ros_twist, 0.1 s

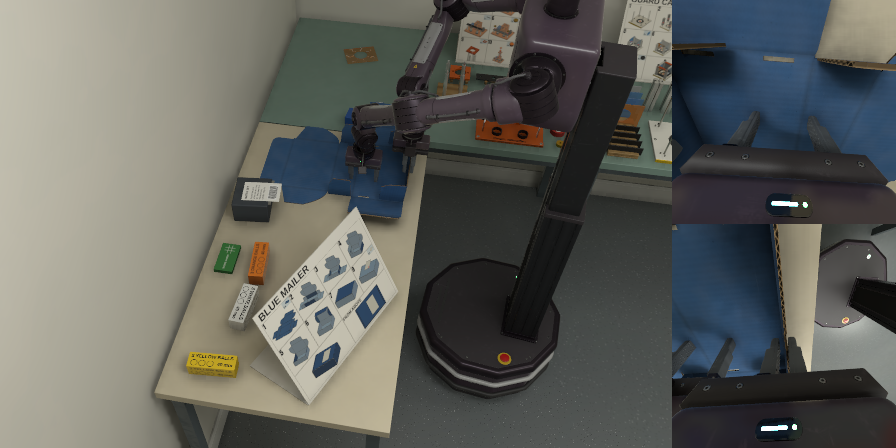R 375 -27 877, -1 13 -99, -99 -13 -1, 11. L 510 11 836, 2 -14 -99, 99 12 0, 68. Base. Camera 140 1502 2382, 19 -62 -76, -95 -30 0

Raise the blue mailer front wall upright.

right_twist: {linear: {x: 0.001, y: 0.000, z: 0.000}, angular: {x: 0.03, y: 0.07, z: 0.00}}
right_gripper: {position: 0.001}
left_twist: {linear: {x: 0.000, y: 0.000, z: 0.000}, angular: {x: 0.00, y: 0.00, z: 0.00}}
left_gripper: {position: 0.070}
cmd_vel: {linear: {x: 0.000, y: 0.000}, angular: {z: 0.00}}
